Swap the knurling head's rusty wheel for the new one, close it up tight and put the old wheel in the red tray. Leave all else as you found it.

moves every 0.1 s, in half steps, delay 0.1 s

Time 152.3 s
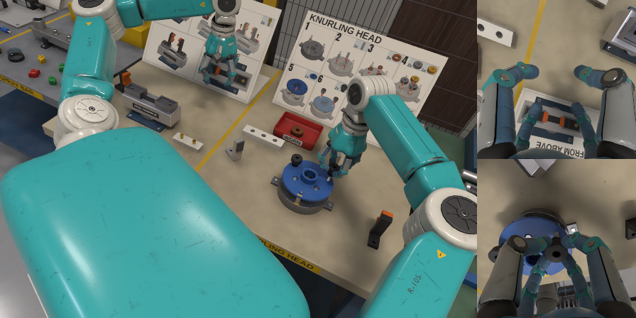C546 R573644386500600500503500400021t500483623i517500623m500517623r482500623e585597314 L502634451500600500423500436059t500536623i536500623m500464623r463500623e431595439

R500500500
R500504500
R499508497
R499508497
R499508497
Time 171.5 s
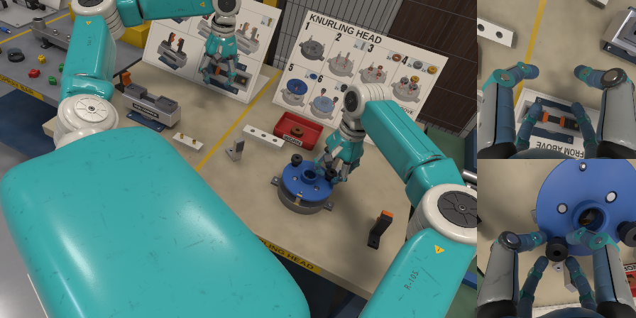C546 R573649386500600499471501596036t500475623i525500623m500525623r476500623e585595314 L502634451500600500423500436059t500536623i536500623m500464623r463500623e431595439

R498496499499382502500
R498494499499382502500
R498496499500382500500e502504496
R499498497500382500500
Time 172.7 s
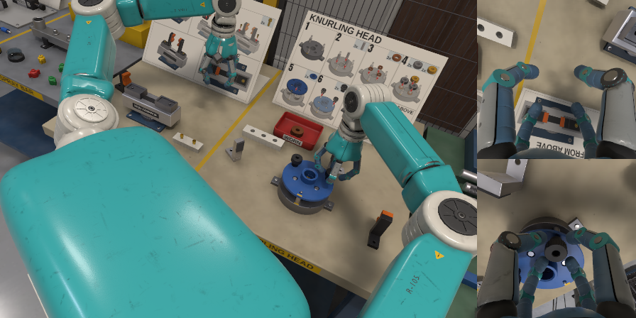C546 R573649386500600499492499400036t500475623i525500623m500525623r476500623e585599314 L502634451500600500423500436059t500536623i536500623m500464623r463500623e431594439

hold
R498498499500496500500
hold
hold
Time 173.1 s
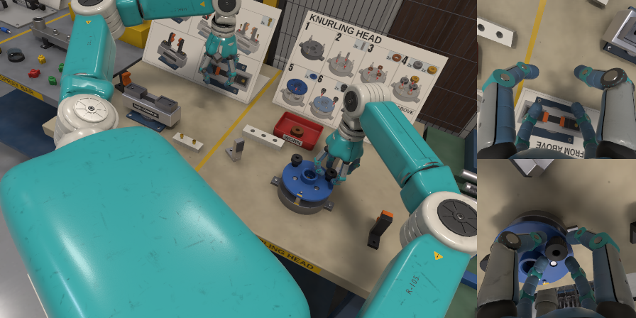C546 R573649386500600499503499400036t500475623i524500623m500525623r476500623e585600315 L502634451500600500423500436059t500536623i536500623m500464623r463500623e431594439

R499498497500502500500t500504500i496500500m500496500r505500500
Ri495500500r506500500
R500496500500502500500t500504500i495500500m500496500
R498496499500512500500t500504500i495500500m500495500r506500500
R498496499500550500500t500504500i495500500m500495500
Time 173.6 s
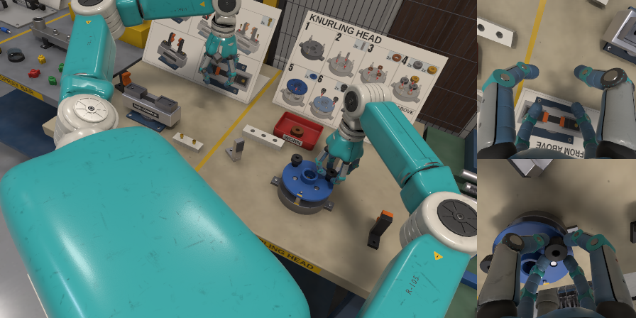C546 R573649386500600499499499400027t500480623i520500623m500521623r481500624e585600315 L502634451500600500423500436059t500536623i536500623m500464623r463500623e431594439

R498498499501590498500t500505500i499500500m500495500r501500499e501494498
R499498497501610498500t500499500m500495500
R499498497501616498500t500506497i489500495m500492496r512500495
R499498497500618500500t500512494i480500490m500483491r521500490e500492500 Le500500500
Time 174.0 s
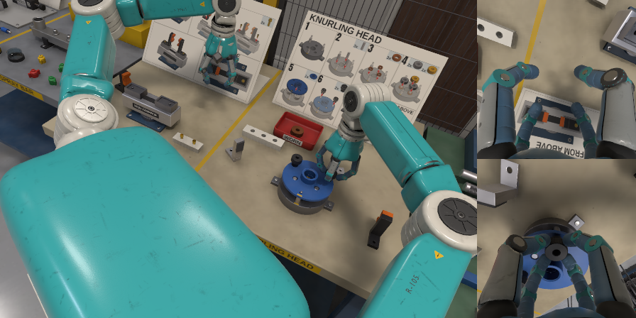C546 R573649386500600500430500428024t500481623i519500623m500518624r481500623e585599314 L502634451500600500423500436059t500536623i536500623m500464623r463500623e431594439

R500498500500620500500t500518490i474500485m500477486r527500485
R500496500500620500500i476500486m500478487
R499496497501618498500
R499496497501618498500e498490499 Le500498500
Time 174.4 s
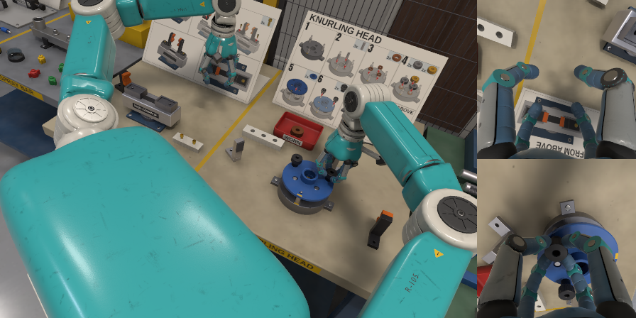C546 R573649386500600500400500510021t500482622i517500623m500517623r483500623e585598314 L502634451500600500423500436059t500536623i536500623m500464623r463500623e431594439

R499496497500618500500 Le499510502
R499496497500618500500
R499496497498618499500
R499496497498618499500e496488500
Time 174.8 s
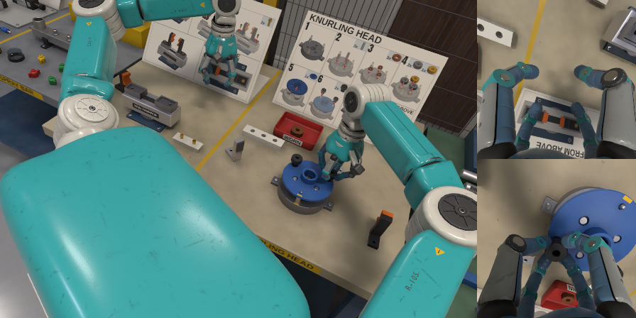C546 R573649386500600500445500583021t500482622i517500623m500517623r483500623e585596314 L502634451500600500423500436059t500536623i536500623m500464623r463500623e431595440

R499496497501618498500
R499496497501618498500
R499496497500618500500
R497496497500618500500e497488503
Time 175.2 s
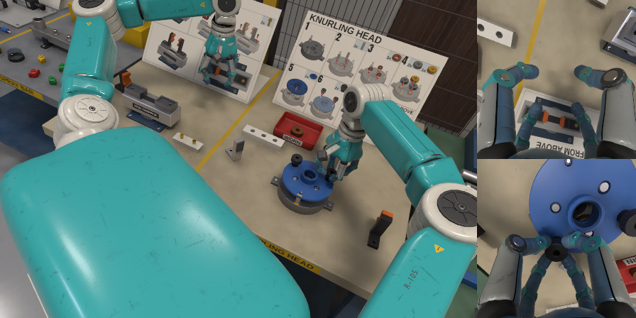C546 R573649386500600500530500595021t500482622i517500623m500517623r483500623e584594314 L502634451500600500423500436059t500536623i536500623m500464623r463500623e431595440

R497496497500618500500
R497496497500620500500
R496496498500620500500
R496496498500618500500e495486502
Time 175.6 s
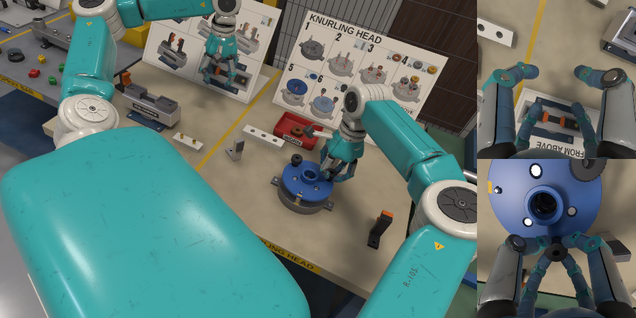C546 R573650386500600500597500525021t500482622i517500623m500517623r483500623e584593314 L502634451500600500423500436059t500536623i536500623m500464623r463500623e431595440

R496496498501618498500
R496496498501618498500t500514493i479499489m500481489r522499488
R496496498500618500500t500512494i482499491m500483491r520499490
R496496498500618500500t500514493i479499489m500481489r522499488e492484503
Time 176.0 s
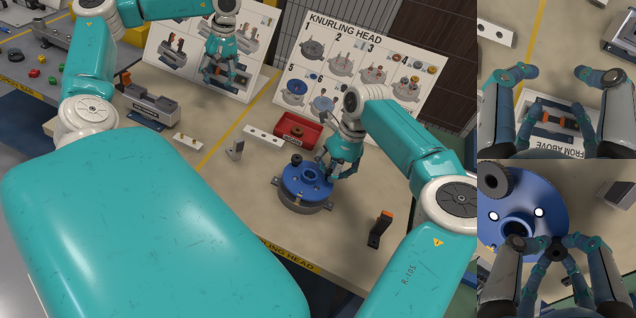C546 R573649386500600500586500450021t500482623i517500623m500517623r483500623e583590314 L502634451500600500423500436059t500536623i536500623m500464623r463500623e431595440

R496496498500610500500t500512494i481499490m500483491r520499490
R496496498500568500500t500514493i479499489m500481489r522499488
R498496499500524500500t500512494i481499490m500483491r520499490
Rt500514493i479499489m500481489r522499488
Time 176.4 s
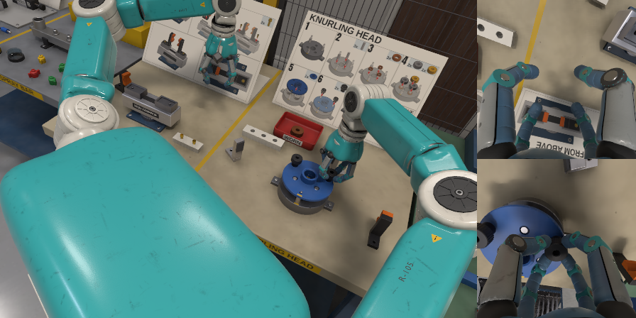C546 R573649386500600500549500413021t500482623i517500623m500517623r483500623e582588314 L502634451500600500423500436059t500536623i536500623m500464623r463500623e431595440

Rt500511494i483499491m500484491r519499490
Rt500509496i487499494m500488494r514499494
Rt500503499i495500498m500496498r505500498
R496496498500490500500t500499500i501500500m500501500r499500500
R498496499500450500500t500498500i502500500m500502500r498500500
R498498499500408500500t500497500i503500500m500503500r497500500
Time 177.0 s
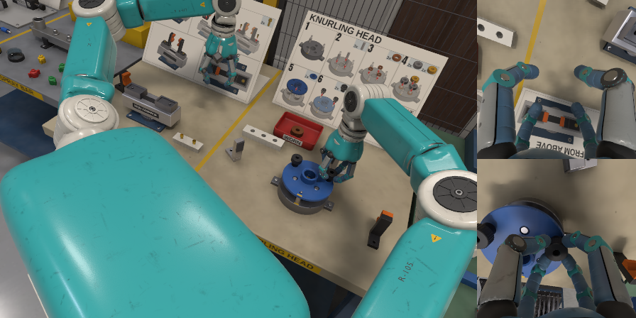C546 R573649386500600499556500417025t500481623i519500624m500519623r482500624e583589314 L502634451500600500423500436059t500536623i536500623m500464623r463500623e431595440

R498498499500388500500t500496500i503500500m500503500r496500500e503508499
R498498499500382500500t500496500i505500500m500505500r494500500
R498496499500382500500i504500500
R499498497499382502500r497500499
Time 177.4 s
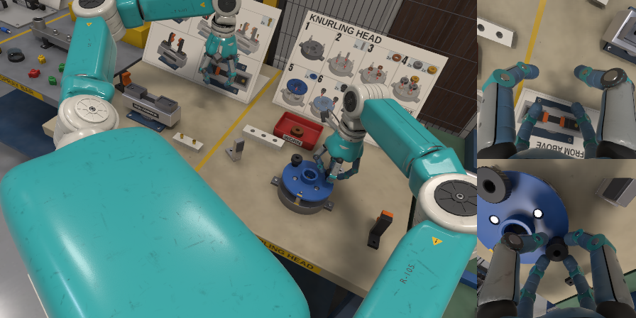C546 R573649386500600500599500487033t500476623i523500624m500523623r477500624e583591314 L502634451500600500423500436059t500536623i536500623m500464623r463500623e431595440

R501496498499382502500e503508499
R500496500500382500500
R498496499502382501500
R497498497499382502500
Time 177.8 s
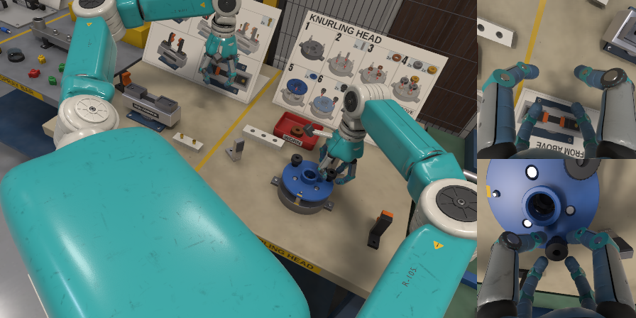C546 R573649386500600500573500569035t500476623i525500624m500525623r475500623e584594314 L502634451500600500423500436059t500536623i536500623m500464623r463500623e431595440

R501496498500382500500e502506501
R500496500500382500500
R498496499500382500500
R498498499500382500500e501504498
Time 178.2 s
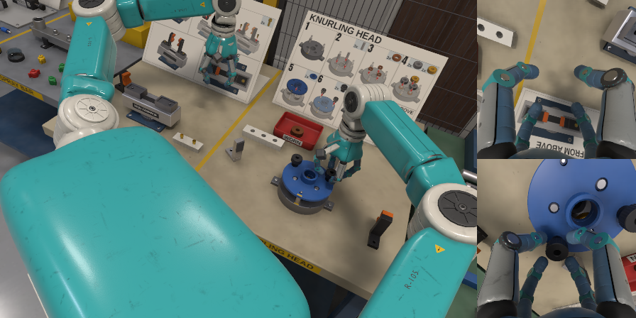C546 R573649386500600500492500600036t500476623i525500624m500525623r475500623e585596314 L502634451500600500423500436059t500536623i536500623m500464623r463500623e431595440

R498498499500382500500
R498496499499382502500
R498496499499382502500
R499498497500382500500e502506501
